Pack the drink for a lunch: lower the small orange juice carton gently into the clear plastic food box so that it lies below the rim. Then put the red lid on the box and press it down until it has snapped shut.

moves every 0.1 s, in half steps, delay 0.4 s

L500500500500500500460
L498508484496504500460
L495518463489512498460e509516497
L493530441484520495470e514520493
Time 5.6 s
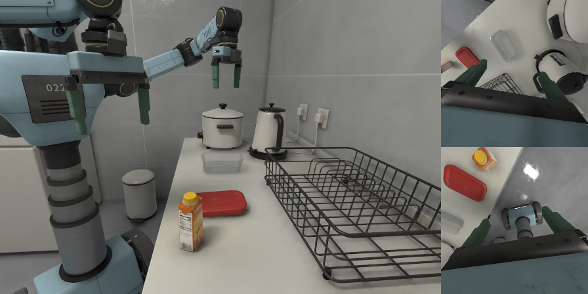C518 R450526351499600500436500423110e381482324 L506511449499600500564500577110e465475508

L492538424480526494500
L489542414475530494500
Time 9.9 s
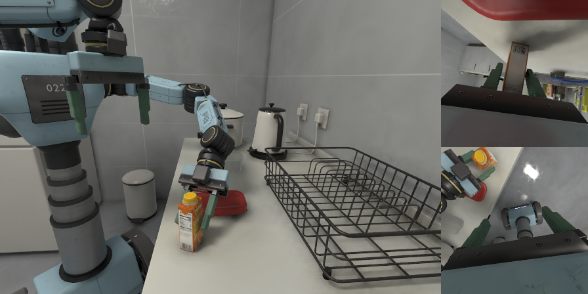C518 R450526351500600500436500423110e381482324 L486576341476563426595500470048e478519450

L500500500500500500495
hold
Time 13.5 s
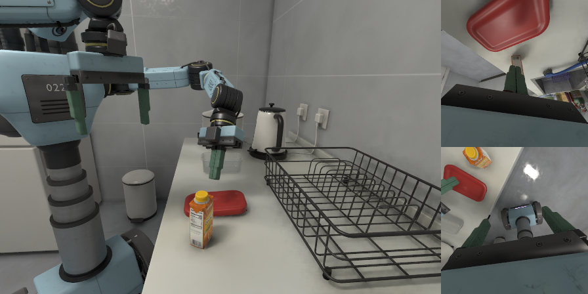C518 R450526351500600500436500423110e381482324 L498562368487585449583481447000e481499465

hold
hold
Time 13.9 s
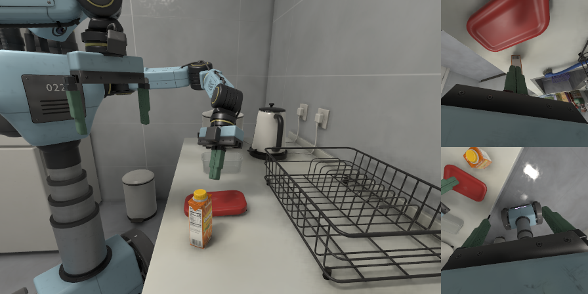C518 R450526351500600500436500423110e381482324 L498562368487585449583482447000e481499465

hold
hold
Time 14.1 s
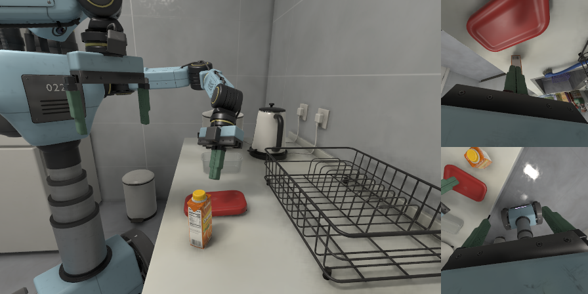C518 R450526351500600500436500423110e381482324 L498562368487585449583482447000e481499465

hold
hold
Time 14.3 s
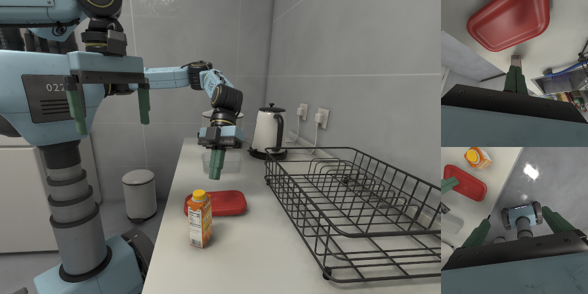C518 R450526351500600500436500423110e381482324 L498562368487585449583482447000e481499465

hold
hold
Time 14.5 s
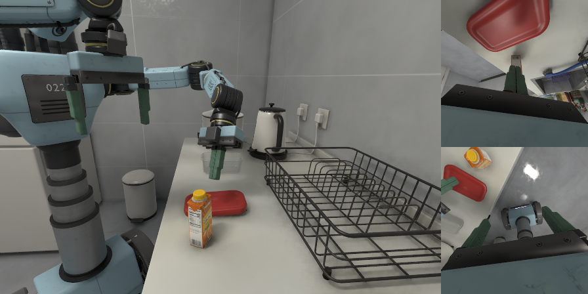C518 R450526351500600500436500423110e381482324 L498562368487585449583482447000e481499465

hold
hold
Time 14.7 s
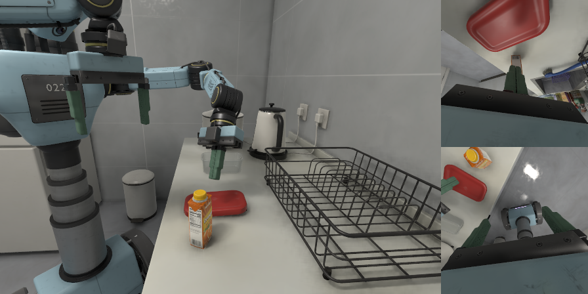C518 R450526351500600500436500423110e381482324 L498562368487585449583482447000e481499465

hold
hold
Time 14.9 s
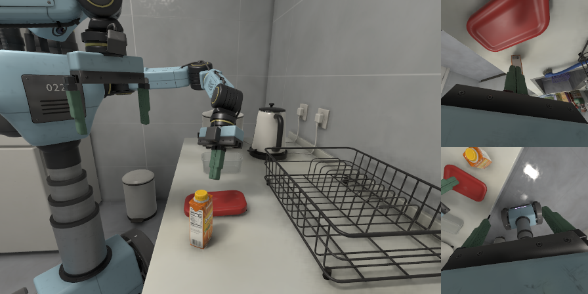C518 R450526351500600500436500423110e381482324 L498562368487585449583482447000e481499465

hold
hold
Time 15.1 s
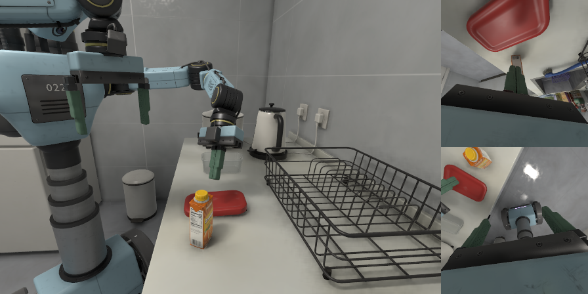C518 R450526351500600500436500423110e381482324 L498562368487585449583482447000e481499465

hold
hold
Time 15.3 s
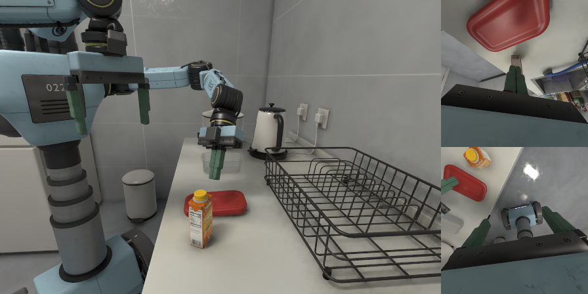C518 R450526351500600500436500423110e381482324 L498562368487585449583482447000e481499465

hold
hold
